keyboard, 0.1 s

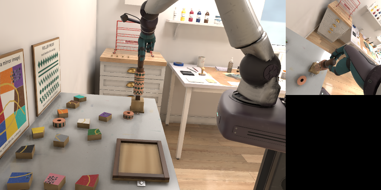R 10 190 1073, -1 100 -3, 0 3 100, 20, tips 14 29 124, 24 64 125, 6 63 124, -10 43 56, -22 41 51. Base. Camera 453, 3 33 94, 100 -9 0

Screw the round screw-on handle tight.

> a1 e12 x15
